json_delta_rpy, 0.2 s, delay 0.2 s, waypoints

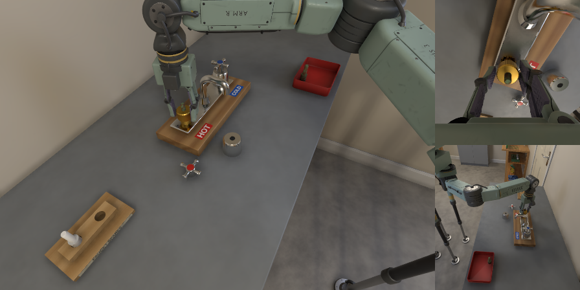R 801 -18 841, 0 0 -100, -88 -48 0, 46. Base. Camera 445 286 1243, 40 -50 -77, -80 -60 -3

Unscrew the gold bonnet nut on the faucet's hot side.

{"arm": {"position": {"x": 0.2, "y": 0.0, "z": -0.4}, "rotation": {"roll": 0.0, "pitch": 0.0, "yaw": -47.2}, "grip": 0.39}}
